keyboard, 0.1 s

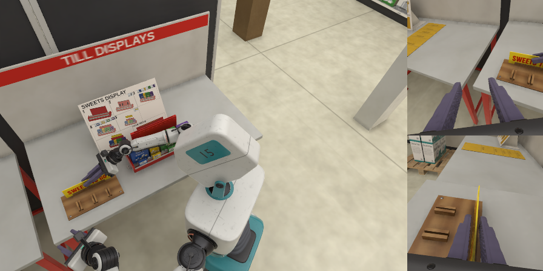R -507 1193 624, -73 50 -46, -54 0 84, 16. L -435 1021 300, -73 57 38, 46 0 89, 51. Base. Camera 2108, 4 79 61, 100 -5 0

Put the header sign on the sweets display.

R> x16
